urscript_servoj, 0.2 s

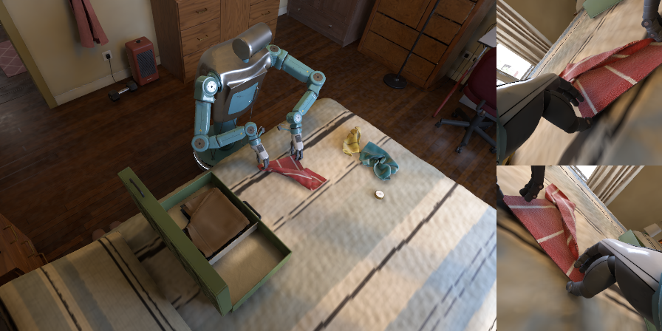R joints 46 33 -48 124 8 -94 61, 532 -161 19, 5 0 -100, 99 -13 5, 33, tips 15 23 124, 21 71 125, 4 71 125. L joints 99 24 -104 99 36 -57 75, 609 31 24, 7 -2 -100, -94 35 -7, 37, tips 15 -21 124, 21 -73 125, 4 -73 125. Torso joints 113. Base. Camera 1235 -1018 1409, -42 45 -79, 66 75 7
servoj([0.8032, 0.5764, -0.8361, 2.1646, 0.1458, -1.6430, 1.0650]) # right
rq_move(167) # right
set_thumb([0.015, 0.023, 0.124]) # right
set_index([0.021, 0.071, 0.125]) # right
set_middle([0.004, 0.071, 0.125]) # right
servoj([1.7277, 0.4251, -1.8097, 1.7260, 0.6293, -0.9883, 1.3152]) # left
rq_move(157) # left
set_thumb([0.015, -0.021, 0.124]) # left
set_index([0.021, -0.073, 0.125]) # left
set_middle([0.004, -0.073, 0.125]) # left
set_torso([0.113])
set_base([0.000, 0.000, 0.0000])

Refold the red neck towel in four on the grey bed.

servoj([0.7981, 0.5755, -0.8389, 2.1508, 0.1393, -1.6266, 1.0655]) # right
set_middle([0.004, 0.070, 0.125]) # right
servoj([1.7174, 0.4226, -1.8114, 1.7179, 0.6187, -0.9829, 1.3175]) # left
set_thumb([0.015, -0.022, 0.124]) # left
set_base([0.000, 0.000, 0.0001])
